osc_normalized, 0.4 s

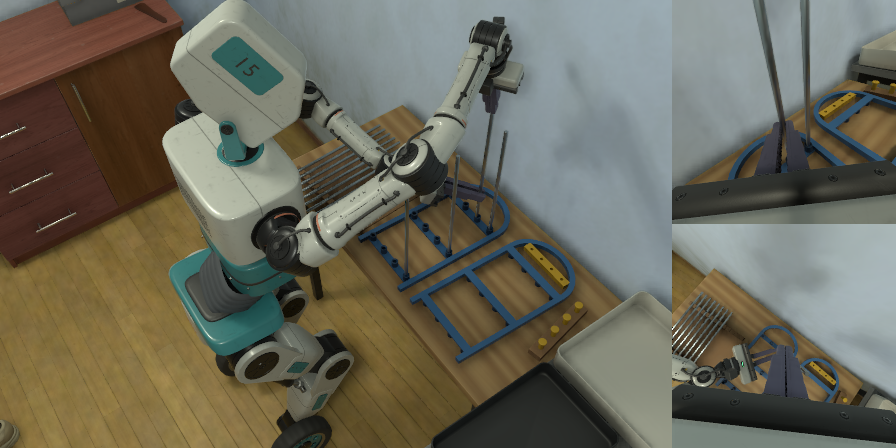R 625 -171 1137, 29 16 -94, 49 -87 1, 0. L 621 -174 834, 75 -52 -41, -58 -82 0, 8. Base. Camera -246 -1008 2189, 29 56 -78, 84 -54 -8

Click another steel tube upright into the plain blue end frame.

[-0.018, -0.028, 0.113, 0.010, 0.004, 0.025, 0.92, 0.000, 0.000, 0.000, 0.000, 0.000, 0.000, 1.00, 0.000, 0.000, 0.000]
